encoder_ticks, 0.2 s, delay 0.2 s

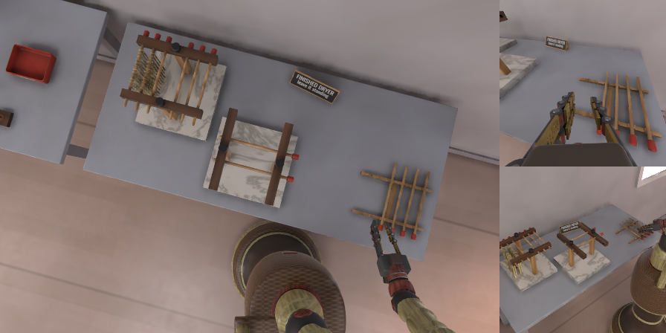R joints 80 7 42 122 -88 -51 10, 310 -321 147, 79 1 -61, 3 -100 1, 34. Torso joints 230. Base. Camera 447 162 1412, 7 0 -100, -1 -100 0
2953,2128,2522,3440,1051,1463,2165,34,230,0,0,2048

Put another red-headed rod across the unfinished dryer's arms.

2993,2158,2614,3394,1252,1463,2063,34,230,0,0,2048
